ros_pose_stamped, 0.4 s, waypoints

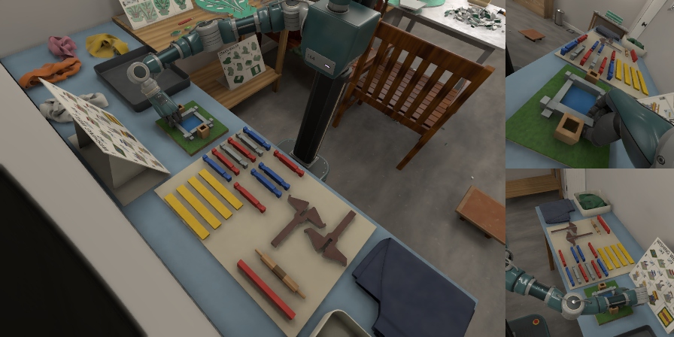R 576 -301 38, -21 3 -98, 2 100 2, 5, tips 15 31 124, 16 59 126, 6 44 72, -10 41 64, -21 39 58. Base. Camera 958 439 835, -44 -36 -82, -70 72 6
pose: {position: {x: 0.5755, y: -0.3013, z: 0.0381}, orientation: {x: -0.011, y: -0.994, z: -0.014, w: 0.105}}
gripper: {position: 0.0054}
thumb: {thumb_x: 0.0151, thumb_y: 0.0312, thumb_z: 0.1242}
index: {index_x: 0.0160, index_y: 0.0594, index_z: 0.1257}
middle: {middle_x: 0.0065, middle_y: 0.0440, middle_z: 0.0719}
ring: {ring_x: -0.0095, ring_y: 0.0406, ring_z: 0.0641}
little: {little_x: -0.0209, little_y: 0.0391, little_z: 0.0577}
base: {forward: 0.0000, left: 0.0000, turn_left: 0.000}

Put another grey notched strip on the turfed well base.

pose: {position: {x: 0.5748, y: -0.3016, z: 0.0359}, orientation: {x: -0.011, y: -0.994, z: -0.014, w: 0.105}}
gripper: {position: 0.0085}
thumb: {thumb_x: 0.0153, thumb_y: 0.0288, thumb_z: 0.1243}
index: {index_x: 0.0159, index_y: 0.0618, index_z: 0.1260}
middle: {middle_x: 0.0064, middle_y: 0.0440, middle_z: 0.0723}
ring: {ring_x: -0.0096, ring_y: 0.0407, ring_z: 0.0646}
little: {little_x: -0.0206, little_y: 0.0391, little_z: 0.0580}
